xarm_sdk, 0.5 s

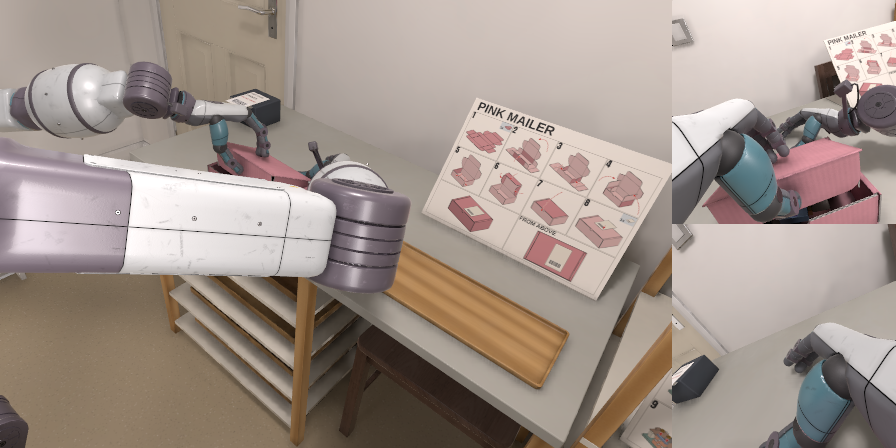R 919 4 36, 12 87 -48, 99 -14 0, 113, tips 22 -9 151, 30 124 155, 5 124 155. L 735 37 125, 24 -36 -90, -96 4 -27, 51, tips 21 -21 153, 29 -93 155, 6 -93 155. Base. Camera 135 -665 641, 64 47 -60, 64 -76 9
right.set_servo_cartesian([918.6, 4.1, 36.5, -179.7, -61.6, 81.6])
right.set_gripper_position(805)
right.move_thumb(21.6, -9.0, 151.2)
right.move_index(29.6, 123.9, 154.8)
right.move_middle(5.4, 124.3, 154.8)
left.set_servo_cartesian([734.8, 37.1, 124.7, -163.3, -19.6, -98.3])
left.set_gripper_position(365)
left.move_thumb(21.1, -21.4, 153.0)
left.move_index(29.4, -92.6, 154.8)
left.move_middle(5.5, -93.2, 154.6)
base.move(0.0, 0.0, 0.0)

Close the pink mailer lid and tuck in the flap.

right.set_servo_cartesian([916.9, 4.6, 35.5, -179.6, -61.6, 81.4])
right.set_gripper_position(845)
right.move_thumb(25.1, -14.1, 150.5)
right.move_middle(5.4, 124.4, 154.8)
left.set_servo_cartesian([728.2, 37.4, 106.1, -155.7, -18.5, -101.1])
left.set_gripper_position(253)
left.move_thumb(21.9, -29.3, 153.0)
left.move_index(29.4, -92.8, 154.8)
left.move_middle(5.6, -93.4, 154.6)
base.move(0.0, -0.1, 0.0)
